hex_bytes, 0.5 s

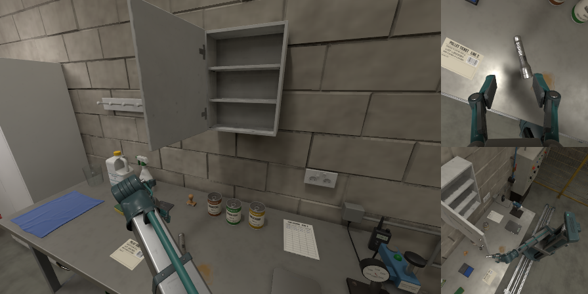R -234 481 524, 11 89 45, 99 -14 5, 56. Base. Head 22 19. Camera 723, 0 33 94, 100 0 0

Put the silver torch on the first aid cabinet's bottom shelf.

7629C2C679A643067269A800800800800800
